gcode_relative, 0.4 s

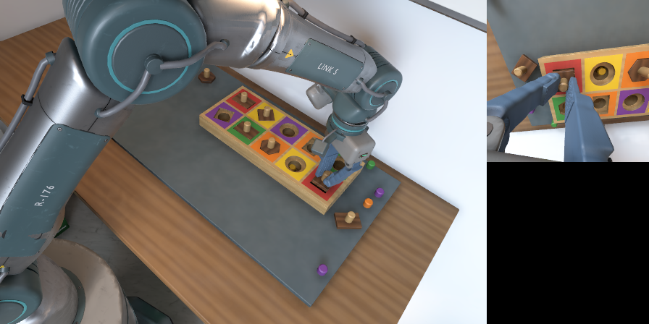R 524 -340 74, 0 1 -100, 58 81 1, 15. Base. Camera 17 -361 659, 58 24 -78, 48 -88 9

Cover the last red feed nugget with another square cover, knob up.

G91 G1 X-0.4 Y1.6 Z-0.9 A0.0 B0.0 C0.0 S12.0
